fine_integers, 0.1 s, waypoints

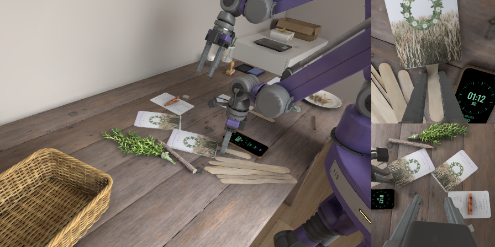R 436 -434 213, 30 28 -91, 68 -73 0, 41. L 362 -250 13, 7 -3 -100, -34 -94 0, 20. Camera 590 439 576, -10 -82 -56, -99 5 10
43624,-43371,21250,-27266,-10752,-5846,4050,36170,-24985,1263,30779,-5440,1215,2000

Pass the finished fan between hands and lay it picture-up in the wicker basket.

43744,-43284,21207,-27267,-10752,-5846,4050,36175,-24978,2263,30798,-5300,1163,0
